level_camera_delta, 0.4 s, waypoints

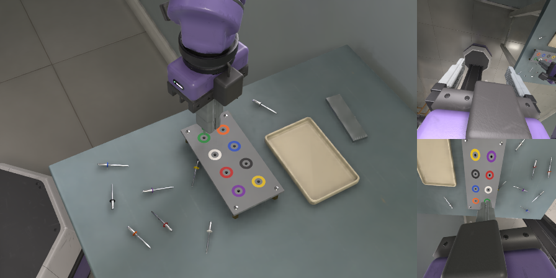R -1 573 450, 0 100 0, -73 0 -68, 1. L -115 342 766, 0 100 0, 47 0 -88, 94. Camera 1499, 0 81 59, 100 0 0

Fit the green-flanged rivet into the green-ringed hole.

R500504500503500501499 L500500500
